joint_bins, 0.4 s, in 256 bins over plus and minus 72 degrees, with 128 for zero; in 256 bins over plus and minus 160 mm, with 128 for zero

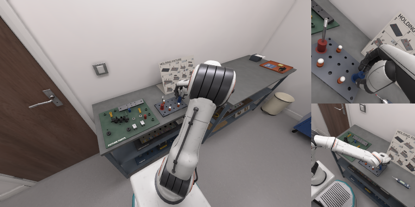R joints 53 20 99 27 59 -104, 507 -389 72, 0 -1 -100, 99 16 -1, 30, tips 22 41 177, 34 91 178, 8 92 178, -14 57 94, -30 55 85. Torso joints 438. Base. Head -28 45. Camera 13 116 658, 63 -34 -70, -47 -88 0

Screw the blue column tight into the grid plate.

127 154 89 91 193 60 37 128 133 128 128 125 129 129 125 128 128 128 128 128 128 128 128 128 128 128 128 128
